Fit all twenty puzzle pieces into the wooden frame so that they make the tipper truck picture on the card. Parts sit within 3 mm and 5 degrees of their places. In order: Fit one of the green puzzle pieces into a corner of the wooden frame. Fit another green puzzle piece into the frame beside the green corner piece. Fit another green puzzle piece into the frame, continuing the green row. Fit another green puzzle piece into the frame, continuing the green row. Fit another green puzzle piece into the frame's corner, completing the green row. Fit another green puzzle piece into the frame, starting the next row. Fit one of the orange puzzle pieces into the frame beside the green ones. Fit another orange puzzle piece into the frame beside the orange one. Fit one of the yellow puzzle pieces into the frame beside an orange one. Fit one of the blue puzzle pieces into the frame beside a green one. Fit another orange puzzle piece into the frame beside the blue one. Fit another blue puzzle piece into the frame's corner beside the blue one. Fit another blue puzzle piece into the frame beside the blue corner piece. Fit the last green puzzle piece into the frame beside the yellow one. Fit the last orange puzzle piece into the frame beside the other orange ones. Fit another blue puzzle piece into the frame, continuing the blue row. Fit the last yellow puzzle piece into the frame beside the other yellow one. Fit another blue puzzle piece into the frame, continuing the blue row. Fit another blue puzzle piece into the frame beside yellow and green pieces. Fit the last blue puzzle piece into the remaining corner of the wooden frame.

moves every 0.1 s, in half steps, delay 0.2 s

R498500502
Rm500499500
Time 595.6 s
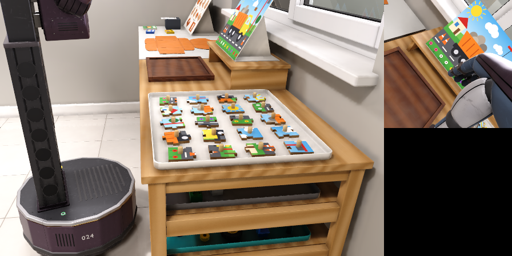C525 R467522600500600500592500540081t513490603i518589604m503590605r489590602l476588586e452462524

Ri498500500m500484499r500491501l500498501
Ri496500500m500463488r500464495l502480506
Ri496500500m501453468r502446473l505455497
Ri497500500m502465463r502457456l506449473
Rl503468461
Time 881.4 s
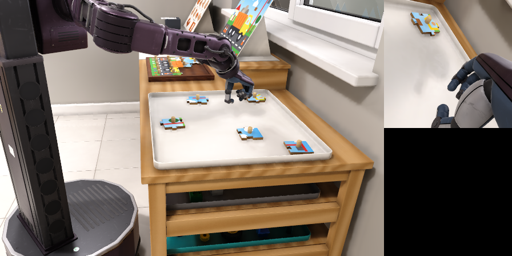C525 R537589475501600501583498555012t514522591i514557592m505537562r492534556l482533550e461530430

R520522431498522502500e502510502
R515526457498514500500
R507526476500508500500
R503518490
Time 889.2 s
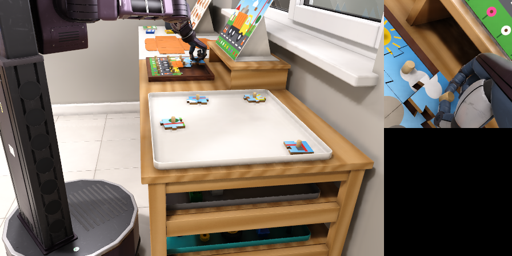C525 R510595620500600500592500538003t515527590i515548592m506538554r492535548l482535544e486530546

R494498500502500498500
R492500499504502494500
R494504500
R496506500
R498506500
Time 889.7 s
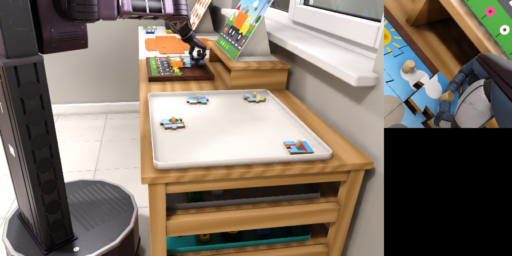C525 R510595620501600502593498538003t515527590i515548592m506538554r492535548l482535544e487530545

R498506500
R498508500
R498510500
hold
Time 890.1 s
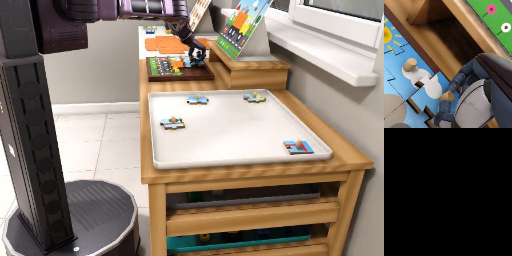C525 R510596620502600502593497537003t515527590i515548592m506538554r492535548l482535544e486531545

hold
hold
R496502500
R494506500t501503499
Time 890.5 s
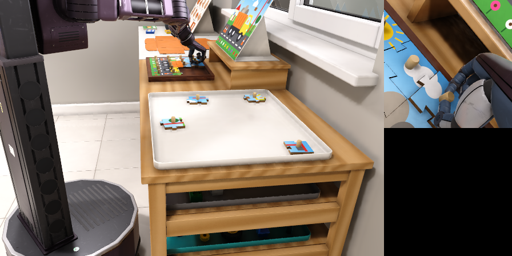C525 R510598620502600502593497537003t515527590i515548592m506538554r492535548l482535544e486532545

Rt500501500i500499500
Rt500499500i500501500
Rt500497500i500503500
Rt500495500i500505499
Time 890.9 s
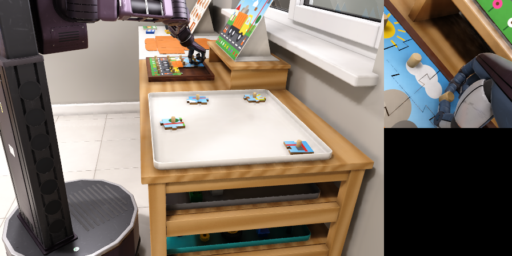C525 R509599620502600502593497537003t515527590i515548592m506538554r492535548l482535544e486533545

Rt500493501i499509499m500499504r500500502l500499502
Rt500497500i499506500m500500505l501498503
Rm500500505r500499505
Rm500500505l501499502
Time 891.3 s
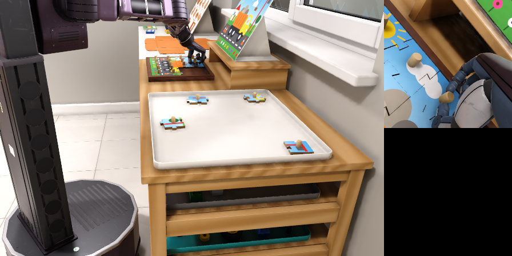C525 R509599620502600502593497537011t515522591i515554591m506537555r492535549l482534544e486533545

Rt500501500r500499504
R498496500l500500501
R498480500l500500502
R498462494
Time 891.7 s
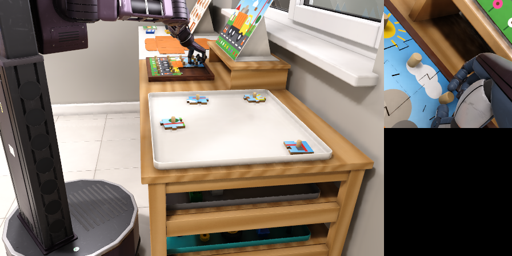C525 R509599620502600502593497537013t515521590i514557592m506537561r492534554l483532547e486533545

R498456468500502500500
R498460436500504502500l500500501
R500470406500504502500e549462419
R501480388498506500500
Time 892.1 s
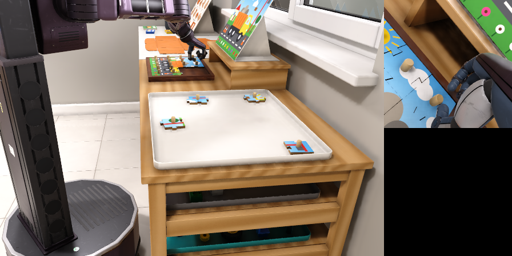C525 R509593618502600502593497537012t515522591i514557592m506537562r492534555l482532549e489529542

R502490380498506500500
R504496380498506502500e530462406
R508500378498508502500
R509500380498508502500
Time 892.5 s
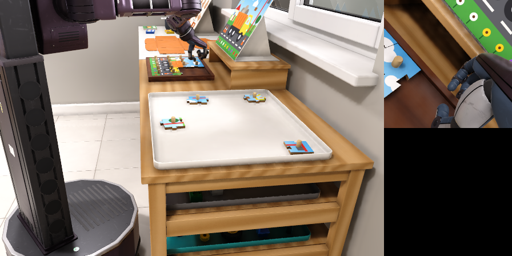C525 R510589597503600502594497534012t515522591i514557592m506537562r492534555l482532550e498523524

R516500379498508502500
R519500381498508502500e505496384
R523500383498508502500e495496387
R529500384498508502500
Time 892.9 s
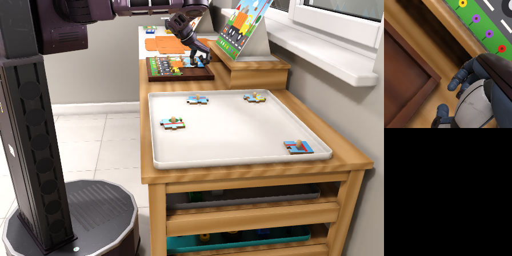C525 R512589573502600502596498529012t515522590i514557592m506537562r492534555l482532550e502519503

R537500386498510500500
R545498391498512500500
R557500397498512500500
R568500406500512502500
